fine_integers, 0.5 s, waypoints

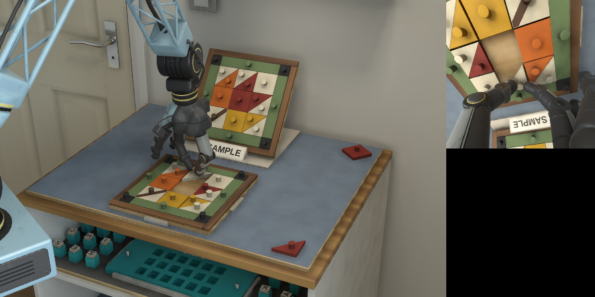R 626 147 54, 9 2 -100, -17 99 0, 9, tips 0 -18 176, 30 109 168, 0 15 178, -30 110 169. Base. Camera -130 -1101 864, 49 73 -47, 82 -57 -2
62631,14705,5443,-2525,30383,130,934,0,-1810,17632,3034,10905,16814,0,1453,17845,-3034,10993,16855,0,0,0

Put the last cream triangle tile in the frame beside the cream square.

62563,14646,5323,-2522,30381,130,1123,0,-1911,17632,3034,10838,16802,0,1555,17844,-3034,10993,16951,4,0,0
